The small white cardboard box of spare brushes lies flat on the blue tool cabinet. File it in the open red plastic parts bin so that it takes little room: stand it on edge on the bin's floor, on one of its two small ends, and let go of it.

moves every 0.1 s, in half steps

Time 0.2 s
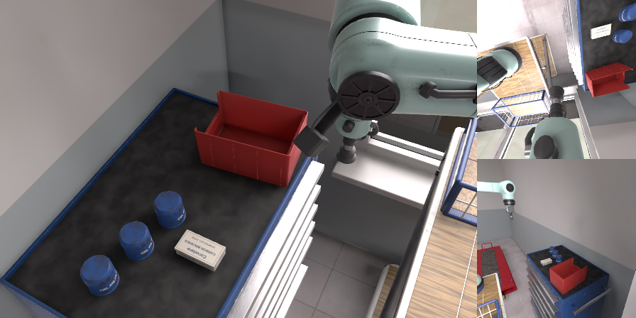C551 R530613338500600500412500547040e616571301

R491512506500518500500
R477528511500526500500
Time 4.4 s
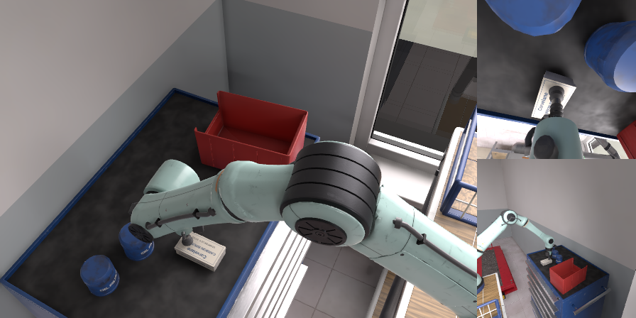C551 R464717367500600500490500599000e524611322

R503506500
hold
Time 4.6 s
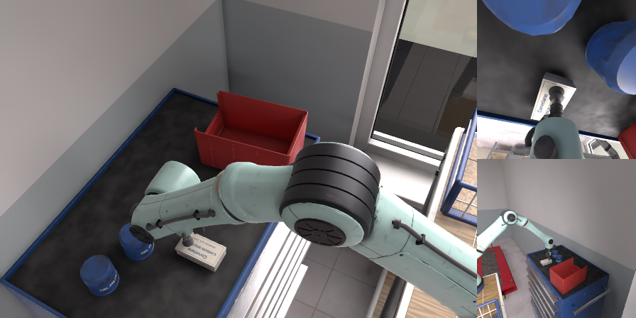C551 R464718367500600500490500599000e524612322

hold
R503478503
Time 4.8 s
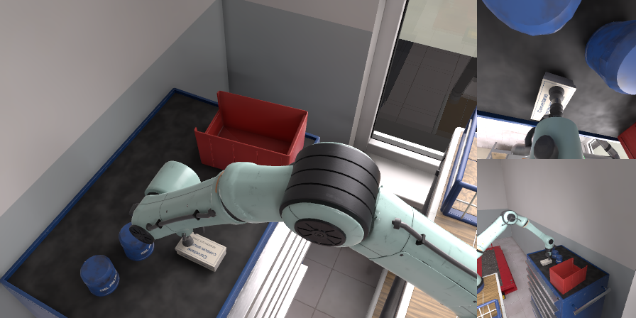C551 R464718367500600500490500599000e524612322

R503450506
R506424517501500501500
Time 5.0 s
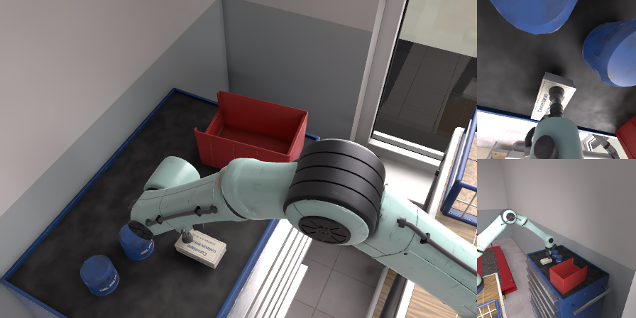C551 R464713368500600500490500599000e526609322

R510410530503498506500
R514406545506498511500
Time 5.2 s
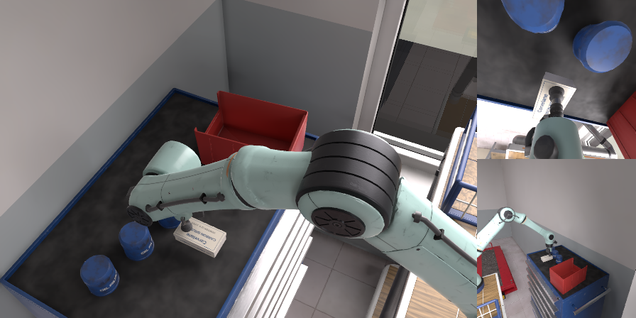C551 R465704370498600501489499599000e530605322

R517412559507498516500
R521422572507496516500
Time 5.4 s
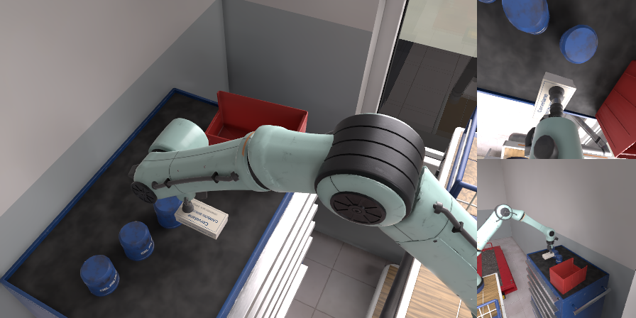C551 R466694377492600504489495599000e535600323

R522430582507496516500
R524440589508498517500
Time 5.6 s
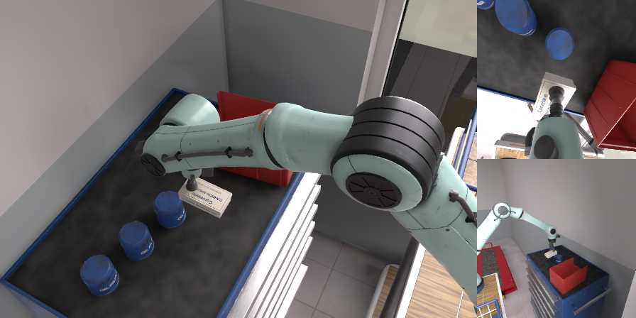C551 R469687385486599506487492599000e539597327

R525448593508498517500
R527456595507496516500
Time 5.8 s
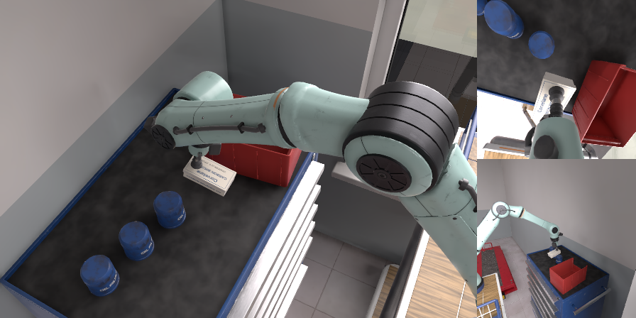C551 R472681395480597509487488598000e543596331

R527462598507496516500
R527468600507498518500
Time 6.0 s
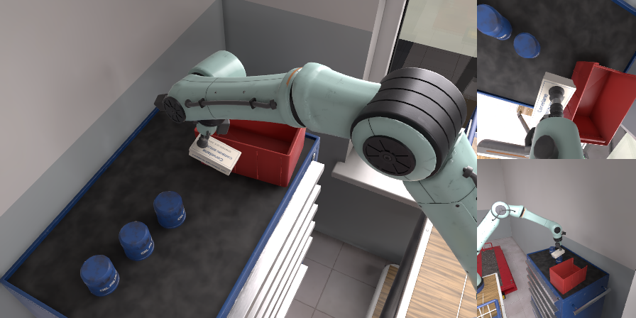C551 R474677406474596511486485598000e545595336

R528474602507498518500
R528478599510496518500
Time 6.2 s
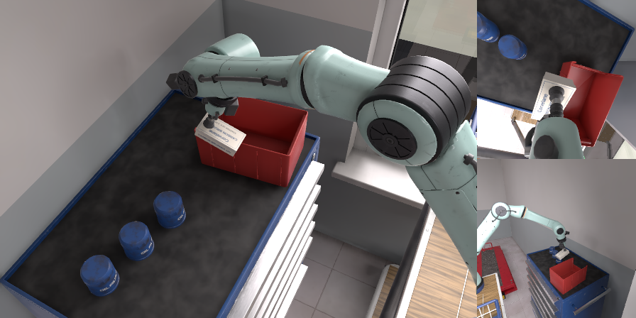C551 R477675417467594514487481597000e548596342

R527482595510496518500
R524486584508496520500
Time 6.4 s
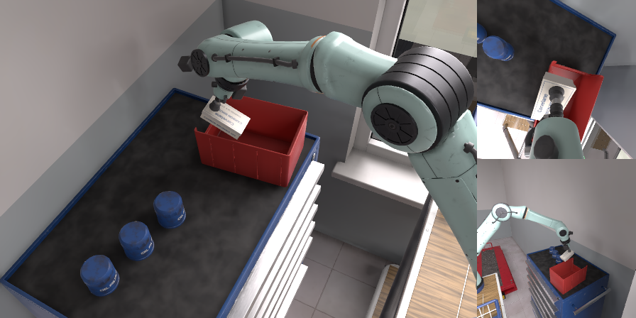C551 R480673427461590517487477596000e551598348

R520490571508498520500
R514492551508498520500
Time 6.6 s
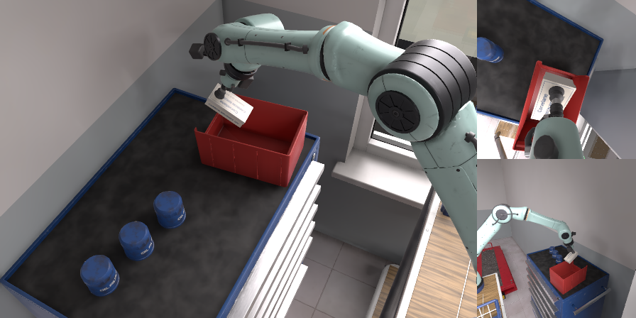C551 R482672436454587519488473595000e554599353

R510496533508496520500
R506498517506498511500
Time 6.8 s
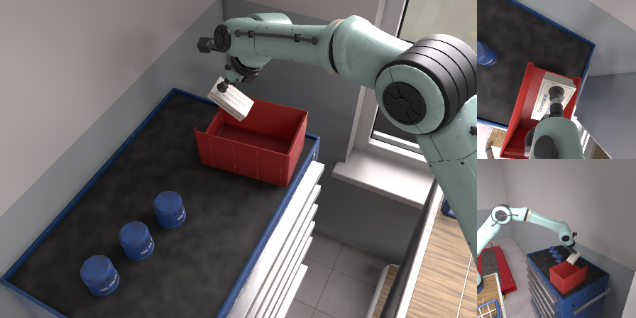C551 R483672439447582521488468594000e557599356

hold
R500498500
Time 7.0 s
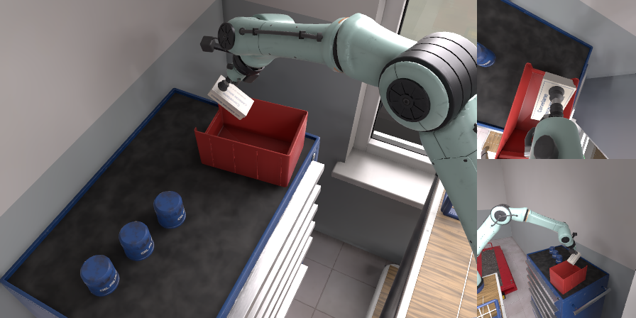C551 R484671440446581522489468594000e558599356

R501498501500500500500
hold
R500500500501500501500
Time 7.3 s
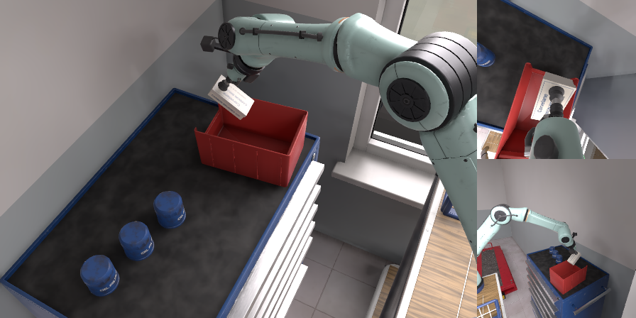C551 R484671440446581522489468594000e558599356

R500514500503500508500
R497530503506500517500
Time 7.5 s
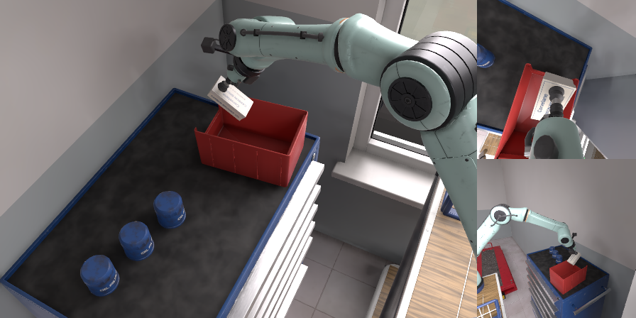C551 R484673440444579523490466594000e559599356

R492552503508498525500
R489566503511498528500
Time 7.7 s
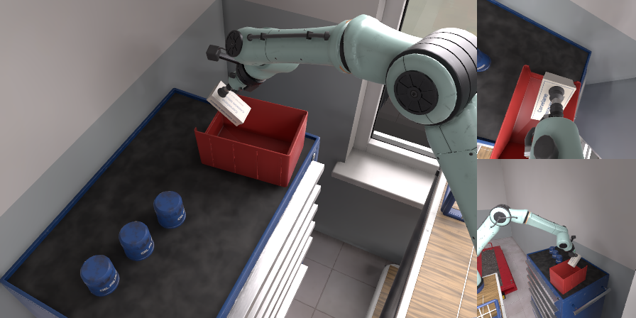C551 R483678440436573525493462592000e562600360

R490572504510500527500
R489568503508500525500
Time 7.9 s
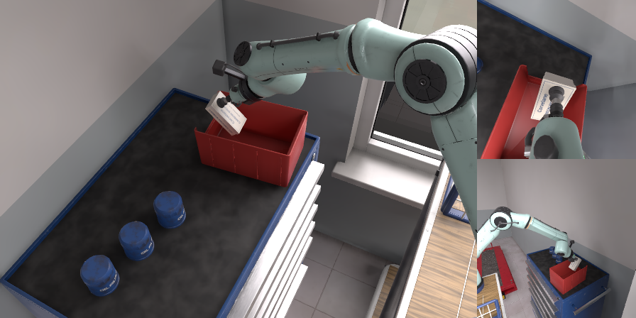C551 R481687440429565528497458591000e567603368

R490560504507500521500
R491550506507500518500
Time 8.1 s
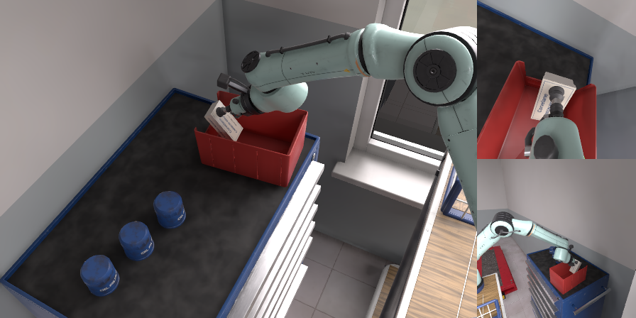C551 R480694441424558530501455589000e573610377

R492542503504498513500
R494532503503498508500
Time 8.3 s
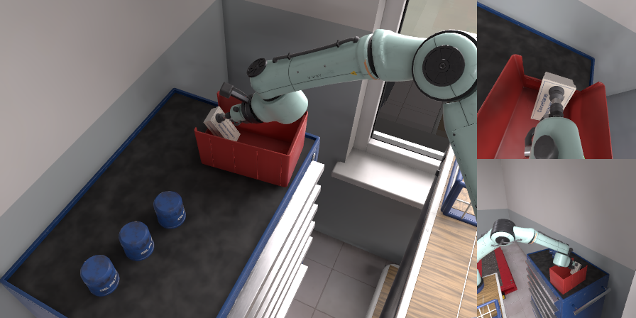C551 R479699441421554530503454589000e579616384

R496524501501500504500
R499516501
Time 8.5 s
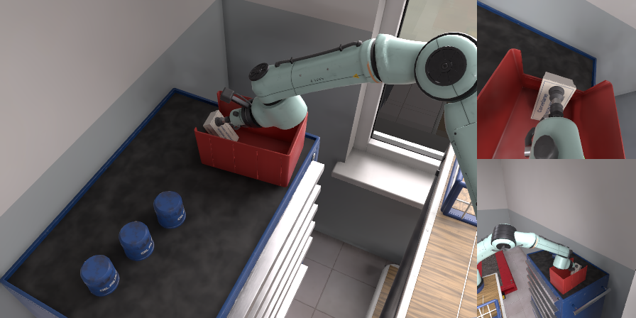C551 R478701441420552531503453588000e581620387

R500508500
hold
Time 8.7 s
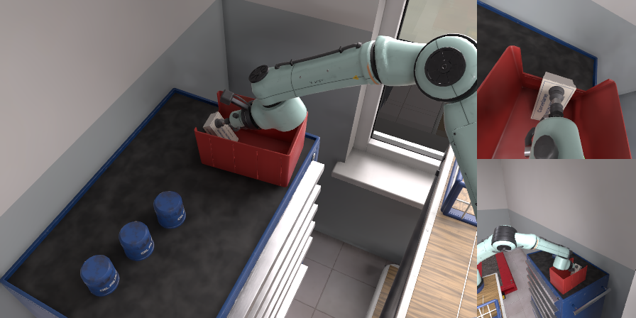C551 R478703441420552531504453588000e581621388

hold
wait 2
R499500501
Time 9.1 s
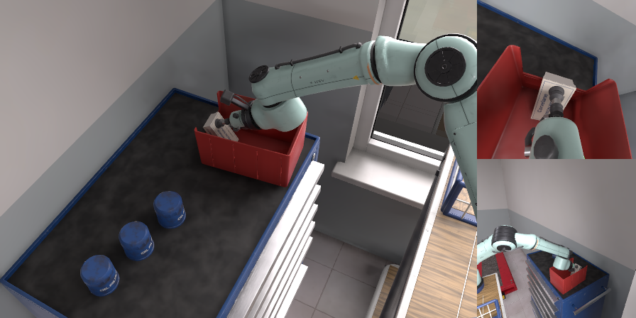C551 R478703441420552531504453588000e581621388

hold
R499500501
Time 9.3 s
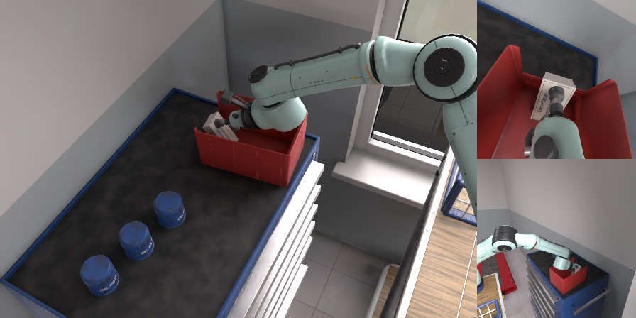C551 R478703441420552531503453588000e581621388

hold
R500500500
hold
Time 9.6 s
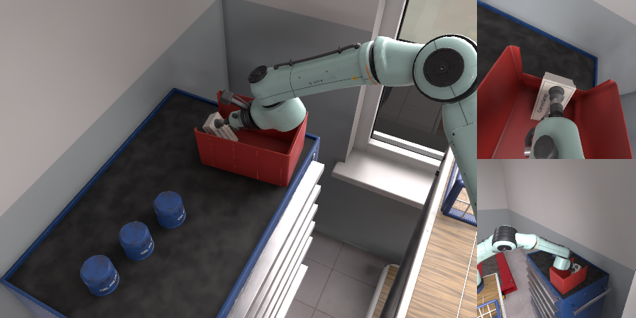C551 R478703441420552531503453588000e581621388

R500500500500500500530
hold
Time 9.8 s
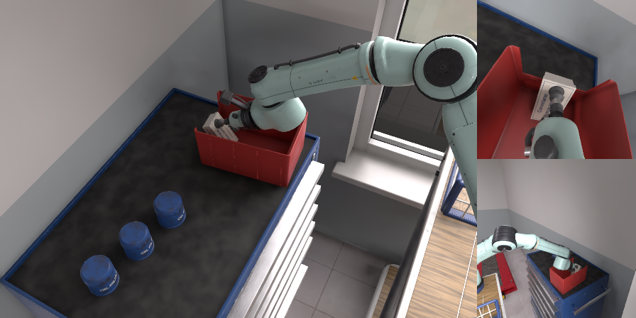C551 R478703441420552531503453588000e581621388

hold
hold
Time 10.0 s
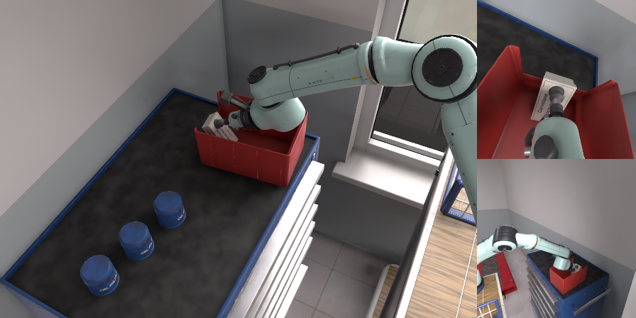C551 R478703441420552531503453588040e581621388

hold
R508488497494500497500
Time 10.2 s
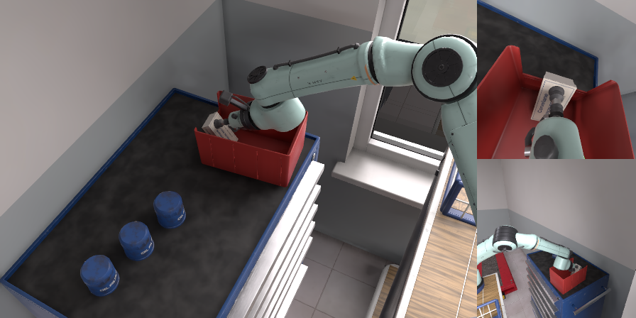C551 R478703441421553530503454589040e581621388

R514478494486500494500
R513470496477498489500
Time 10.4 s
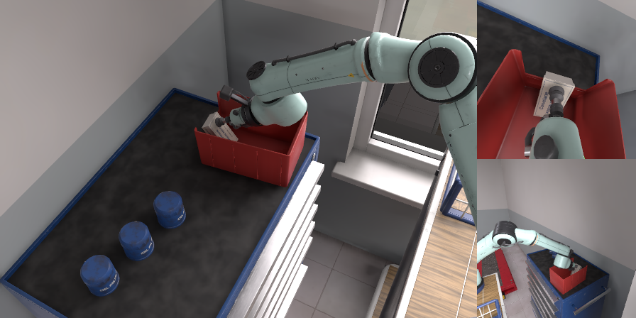C551 R479701441422557527502460591040e578617384

R508466497470498484500
R497462500470496479500
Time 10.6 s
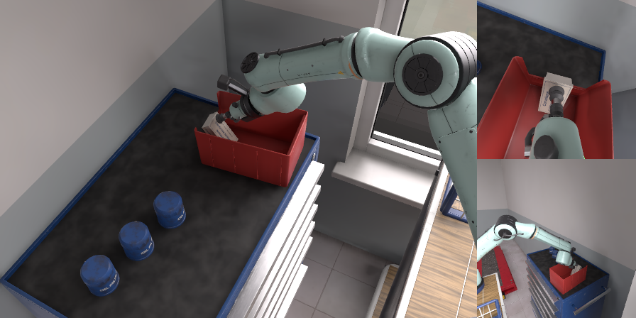C551 R480697441426564519498470596040e570612377

R489464506473494476500
R476472510479494470500
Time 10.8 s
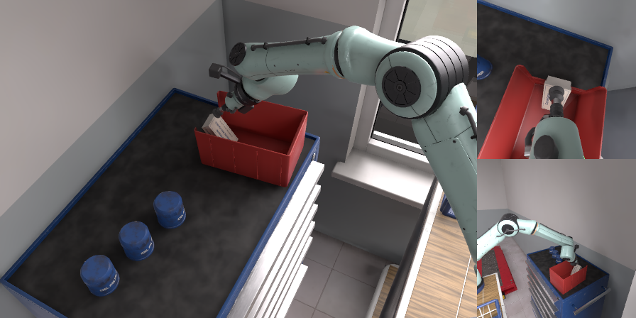C551 R478693442432573510493480598040e562611372

R466482514486494466500
R459496513494494463500
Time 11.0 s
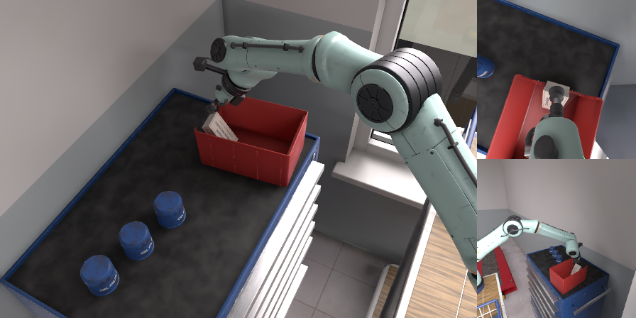C551 R473692443443582505488486598040e553615370

R460508514502496462500
R465522513507498465500
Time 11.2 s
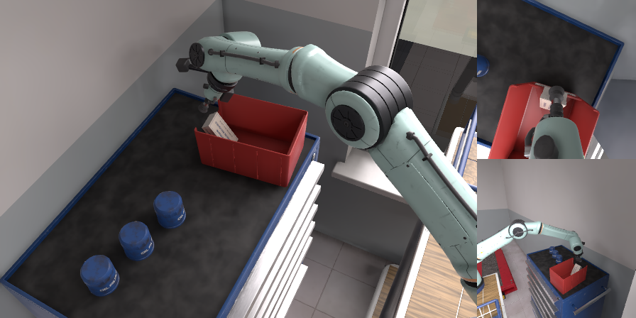C551 R469693445455589506485486598040e545621369

R472532511510498468500
R483534508509498475500
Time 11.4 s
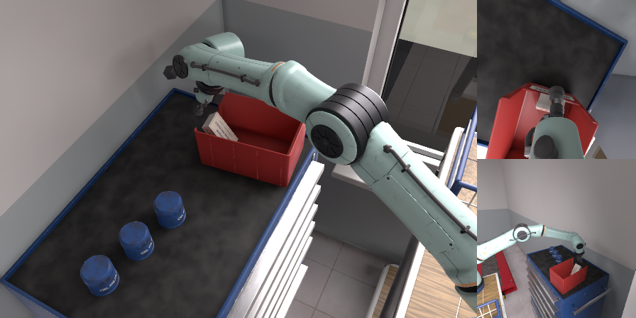C551 R466697446466594508482485597040e538629367

R490536504509500483500
R497534503
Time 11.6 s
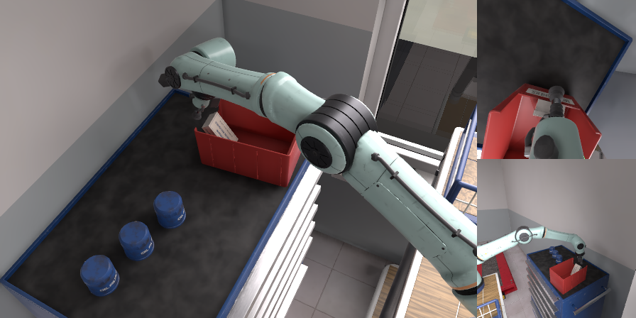C551 R465701446471595511482483597040e534634367

R503528500501500499500
R514516497
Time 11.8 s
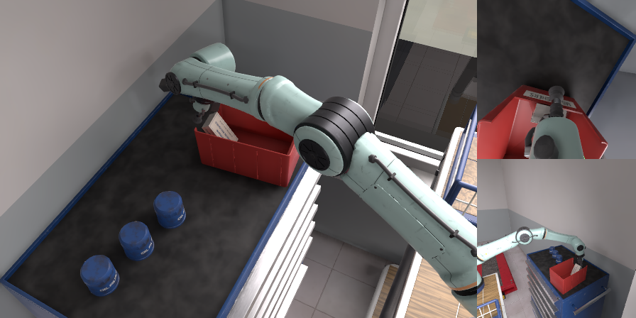C551 R465704446471595511481483597040e533635367

R523500492
R527488490
